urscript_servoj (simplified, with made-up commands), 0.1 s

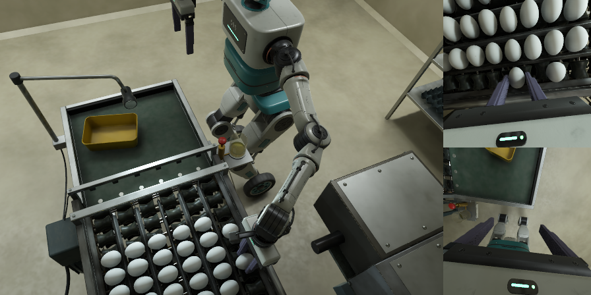R joints 125 16 -83 96 -55 102 -94, 337 -18 312, 0 0 -100, 0 -100 0, 128. L joints 71 77 -57 44 80 -88 -35, 414 734 86, 17 3 -98, 0 -100 -3, 46. Torso joints 306. Camera 625 925 1047, -26 -51 -82, -92 39 5
right: servoj([2.1732, 0.2805, -1.4450, 1.6707, -0.9525, 1.7748, -1.6481])
right: rq_move(0)
left: servoj([1.2452, 1.3432, -0.9886, 0.7731, 1.3997, -1.5385, -0.6022])
left: rq_move(163)
set_torso([0.306])

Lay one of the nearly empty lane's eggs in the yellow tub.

left: rq_move(169)
